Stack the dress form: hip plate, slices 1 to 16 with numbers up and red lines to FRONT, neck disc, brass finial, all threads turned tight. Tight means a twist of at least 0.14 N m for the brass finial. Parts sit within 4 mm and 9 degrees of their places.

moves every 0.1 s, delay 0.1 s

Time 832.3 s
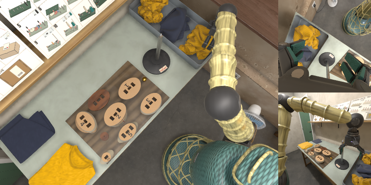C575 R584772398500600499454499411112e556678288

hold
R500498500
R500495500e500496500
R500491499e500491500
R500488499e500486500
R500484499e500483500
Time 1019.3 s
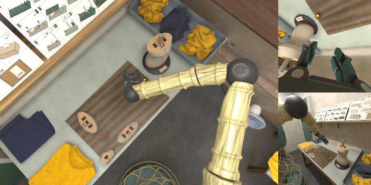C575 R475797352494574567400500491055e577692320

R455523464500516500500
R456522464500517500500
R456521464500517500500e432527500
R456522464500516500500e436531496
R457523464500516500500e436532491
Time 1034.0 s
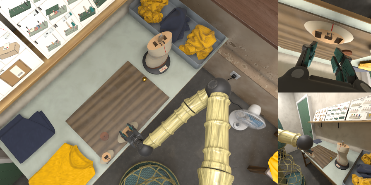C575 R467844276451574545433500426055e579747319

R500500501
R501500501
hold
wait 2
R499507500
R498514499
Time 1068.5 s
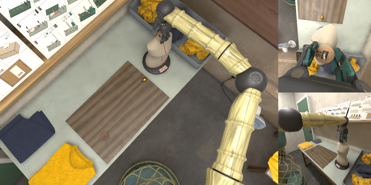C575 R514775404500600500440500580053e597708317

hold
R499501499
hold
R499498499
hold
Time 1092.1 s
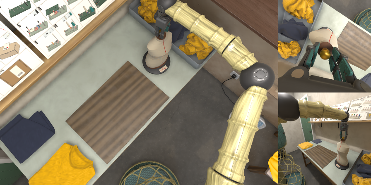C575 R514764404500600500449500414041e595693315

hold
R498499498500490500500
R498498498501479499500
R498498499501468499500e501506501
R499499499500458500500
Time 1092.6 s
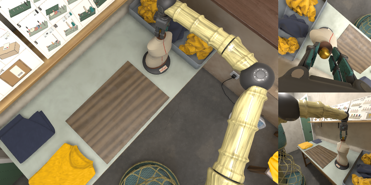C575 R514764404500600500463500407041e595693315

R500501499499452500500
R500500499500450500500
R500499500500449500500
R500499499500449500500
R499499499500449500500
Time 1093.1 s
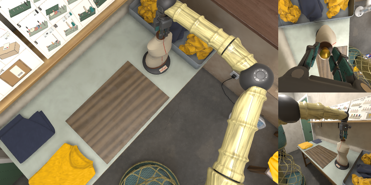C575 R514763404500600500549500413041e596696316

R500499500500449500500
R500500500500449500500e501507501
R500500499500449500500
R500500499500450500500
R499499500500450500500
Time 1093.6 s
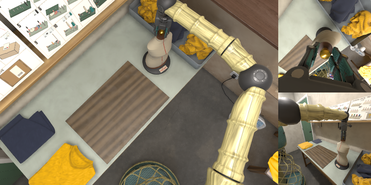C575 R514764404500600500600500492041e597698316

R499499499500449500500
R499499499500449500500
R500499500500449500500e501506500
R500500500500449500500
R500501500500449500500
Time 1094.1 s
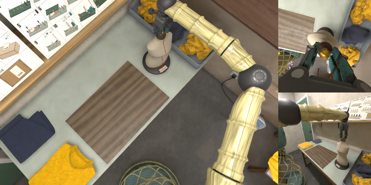C575 R514763404500600499563501578041e597700316

R500499499500449500500
R500499499500449500500
R499499499500449500500
R499500499500449500500e500505501
R499500500500450500500
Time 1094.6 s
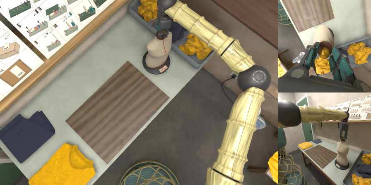C575 R514763404500600499471500596041e597701316

R500499500500450500500
R500499499500449500500
R499499499500451500500
R499500499500455500500
R499500499500465500500e501505500
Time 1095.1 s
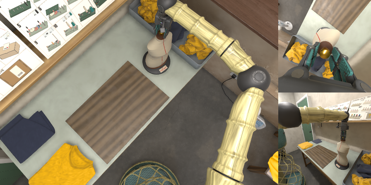C575 R514763404500600499405500532041e597702316

R500499499501477500500
R500499500501488500500
hold
hold
R498499498500501499460
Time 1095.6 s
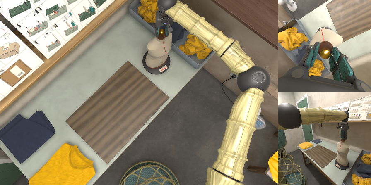C575 R514763404500600500400500493041e597704316

R498498498499502499500
R498498499500510500500
R498498499500521500500
R499499499500535500500
R499499499500546500500
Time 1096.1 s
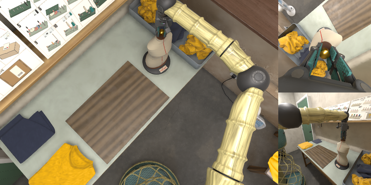C575 R514763404501600500400501510026e597703316

R499499499500551500500
R498499499501551500500
R498499499501551500500e501502500
R498499499500551500500
R498499499500551501500
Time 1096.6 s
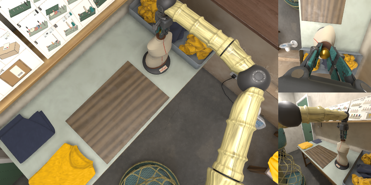C575 R514763404501600499448501586026e597702316

R498499499501551501500
R498499499501551500500
R498499499501551500500
R498499499501552500500
R498500499501552500500
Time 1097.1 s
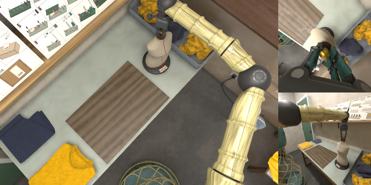C575 R514763404500600499542501591026e597700316

R498500499501551500500e500498500
R498500499501551500500
R498500499501551500500
R498500499500551500500
R498500499500551500500e499500501
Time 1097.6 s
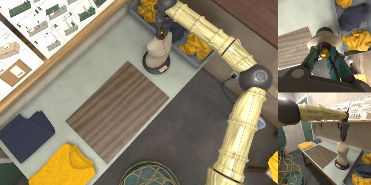C575 R514763404499600500599501516026e597698316

R498500499500551500500
R498500499500551500500
R498500499500551500500
R497500499500552500500
R497500499500552500500e494483499
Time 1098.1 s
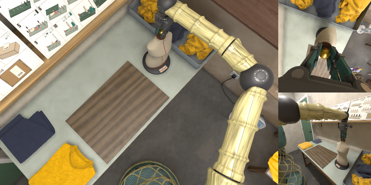C575 R514764404500600500569501427026e597696315

R496500499500551500500e488466497
R497500499500550500500e487465496
R497500499500547500500
R497500499500538500500
R497500499500526500500
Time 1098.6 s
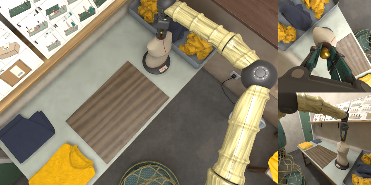C575 R514764404500600500480500402026e592684314

R497500499500513500500
hold
hold
R497500498500500500514
R497499498
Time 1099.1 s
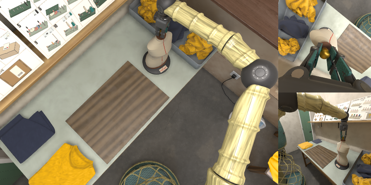C575 R514764404500600500457500410026e592683314

hold
hold
R501499500500498500500
R501500500500490500500
R500500499500481500500
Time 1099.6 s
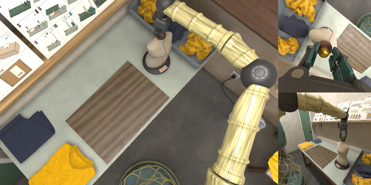C575 R514763404500600500458500409040e591683314

R499499499500469500500
R499499499500458500500
R500500499500452500500
R500500500500451500500
R500499500500450500500
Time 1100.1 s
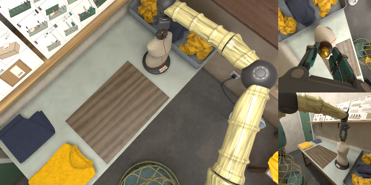C575 R514763403500600500520500402040e593685314

R498499499500450500500
R498499499500450500500e503509501
R499500499500449499500
R500500500500449500500
R500499500500450500500
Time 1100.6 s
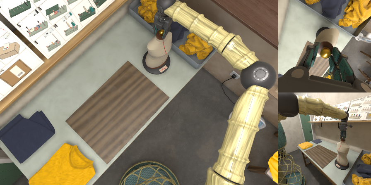C575 R514763404500600500587500451040e594689315

R500500499500450500500
R499499499500450500500
R499499499500450500500
R500499499500450500500
R500499499500450500500
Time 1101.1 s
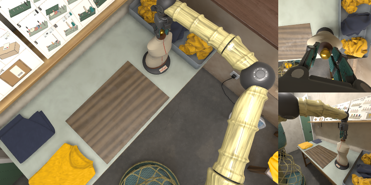C575 R514763404500600500585500552040e595691315

R499499500500450500500e502509501
R499500500500450500500
R499500499500450500500
R499499499500449500500
R500499499500449500500
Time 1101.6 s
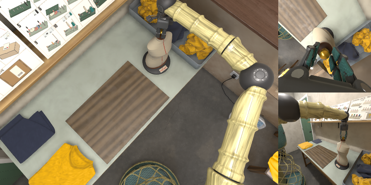C575 R514763404500600500507500600040e596695316

R500500499500450500500
R500500499500450500500
R499499500500450500500
R499499500500450500500
R499499499500452499500
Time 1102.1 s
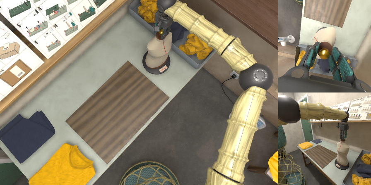C575 R514763404500600499422500562040e596696316

R500499499500456499500
R500499499500466500500e501506501
R500500499500477500500
R500500499500489500500
R499499500500497500500
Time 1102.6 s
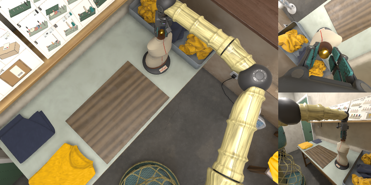C575 R514763404500600499400500499040e596698316

hold
hold
R499499499501500500460
R500499499501502500500
R500499499500510500500
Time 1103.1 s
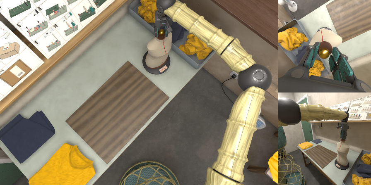C575 R514763404501600500400501493040e596698316

R499499499500519500500
R498499499500532500500
R499500499500543500500
R499500499500548500500
R498500499500550500500
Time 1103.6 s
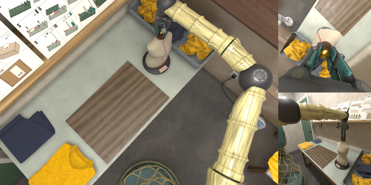C575 R514763404501600500408501539027e596697316

R498500499500551500500
R498500499501551500500
R498500499501551500500
R498500499501551500500e501499499
R498500499501551500500
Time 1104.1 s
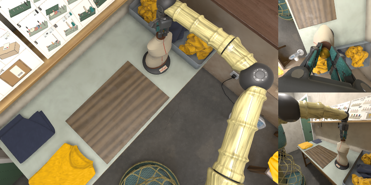C575 R514763404500600499470501595026e595694316

R498500499501551501500
R498500499501551500500
R498500499501551500500
R498500499501551500500
R498500499501551500500
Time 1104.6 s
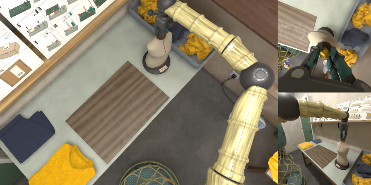C575 R514763404500600499569501572026e595692315

R498500499501551500500
R498500499500551500500
R498500499500551500500e499498500
R497500499500551500500
R497500499500551500500
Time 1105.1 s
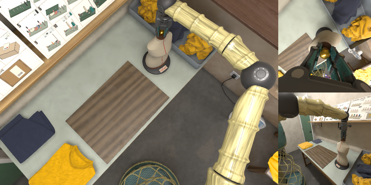C575 R514763404500600500599500483026e595690315

R497500499500551500500
R497500499500551500500
R497500499500551500500
R497500499500551500500
R497501499500551500500
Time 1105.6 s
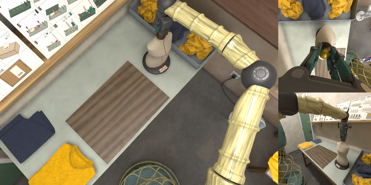C575 R514764404500600500550500413026e593686314

R497501499500549500500
R497501499500545500500e498497500
R497501499500535500500
R497500499500524500500
R497500499500512500500
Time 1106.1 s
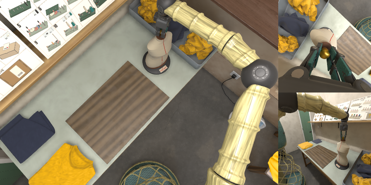C575 R514764404500600500459500409026e592683314

hold
hold
R497500499500500500514
hold
hold
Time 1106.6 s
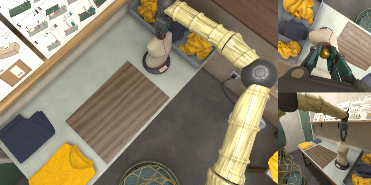C575 R514764404500600500449500414031e591683314

R500499499
R501499499500498500500
R501499499500490500500
R500499499500480500500
R499499499500468500500
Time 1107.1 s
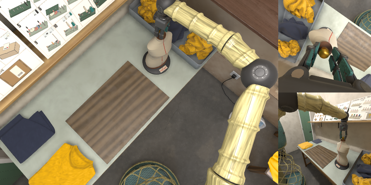C575 R514764404500600500454500411041e592683314

R499500499500457500500
R500500500500452500500
R500500500500450500500
R499499499500449500500
R498499499500448500500e503509501
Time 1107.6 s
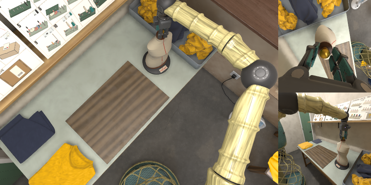C575 R514764404500600500531500405041e593686314

R498499499500448500500
R499500499500449500500
R500499500500449500500
R500499500500449500500
R500500499500449500500
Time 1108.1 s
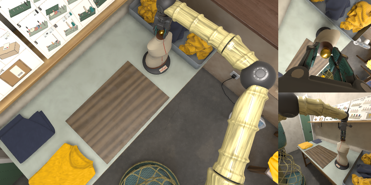C575 R514763404500600500596500473041e594689315

R500500499500449500500
R500499499500449500500
R499499499500449500500e503508500
R499499499500449500500
R500500500500449500500
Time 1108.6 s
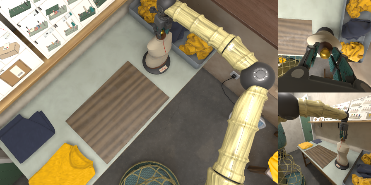C575 R514763404500600500582500557041e595692315

R499499500500449500500
R499500499500449500500
R499499499500449500500
R500499499500449500500
R500500499500449500500
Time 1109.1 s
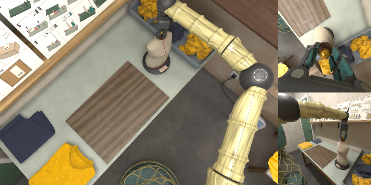C575 R514763404500600500489500599041e596695315

R500500499500448500500
R499499500500448500500e501508501
R499499500500449500500
R500500500500452499500
R500500499500455499500
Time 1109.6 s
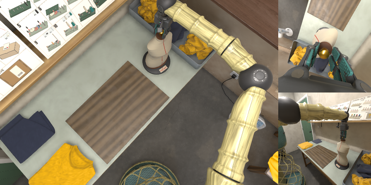C575 R514763404500600500411500546041e596698316

R499499499500465500500
R499499499500477500500
R499499499500488500500
hold
hold
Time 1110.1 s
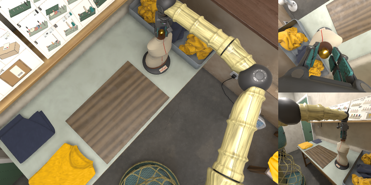C575 R514764404500600500400500491041e596698316

R500499499500500500460
R500499500500502500500
R500500500500510500500
R499500500501520500500
R499500500501532500500
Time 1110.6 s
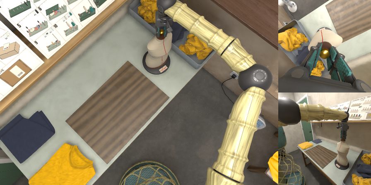C575 R514763404500600500400500497027e596698316

R499500500500542500500
R499500500500548500500
R499500499500551500500
R499500499500551500500e500500500
R499500499500551500500
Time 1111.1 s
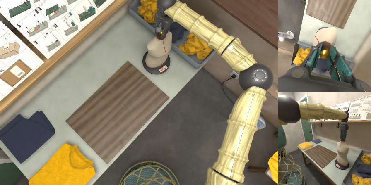C575 R514764404500600500421500562027e596696316

R499500499500551500500
R499500499501551500500
R499500499501551500500
R499500499500551500500
R499501499500551500500
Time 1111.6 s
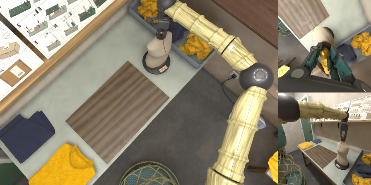C575 R514764404500600500516500599026e596694315

R498501499501551500500
R498501499500551500500
R498501499500551500500e499498500
R498501499500551500500
R498501499500551500500
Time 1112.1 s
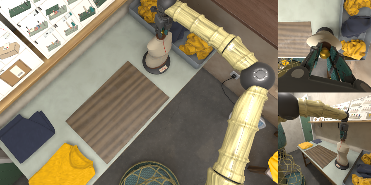C575 R514764404500600500591500542026e595692315

R498501499500551500500
R498501499500551500500
R498501499500551500500
R498501499500551500500
R498501499500551500500e499498500
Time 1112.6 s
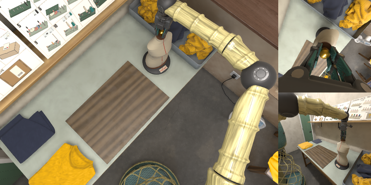C575 R514764404500600500586500448026e594688315

R498501499500551500500
R498501499500551500500
R497501499500551500500
R497501499500549500500
R497501499500545500500
